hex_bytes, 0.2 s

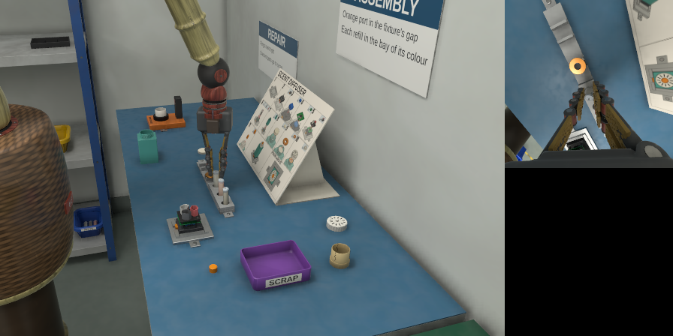R -96 602 1193, 0 100 0, 100 0 -6, 18. Base. Camera 670, 0 45 89, 100 -1 0

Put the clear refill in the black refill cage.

80180671B800800800E6E800800800
